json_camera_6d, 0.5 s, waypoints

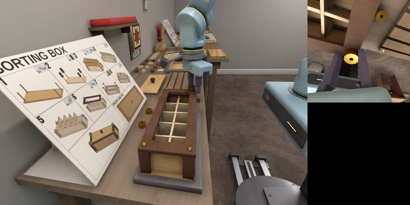R 125 -56 559, 7 89 45, -31 -41 86, 32. Base. Camera 297, -7 -89 -46
{"arm": {"position": [0.125, -0.056, 0.559], "rotation": [-0.950, 0.198, -0.243, -0.306, -0.412, 0.858], "gripper": 0.032}, "base": [0.000, 0.000, 0.000]}

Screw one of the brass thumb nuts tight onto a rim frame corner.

{"arm": {"position": [0.117, -0.051, 0.549], "rotation": [-0.201, 0.457, -0.867, -0.977, -0.027, 0.212], "gripper": 0.032}, "base": [0.000, 0.000, 0.000]}
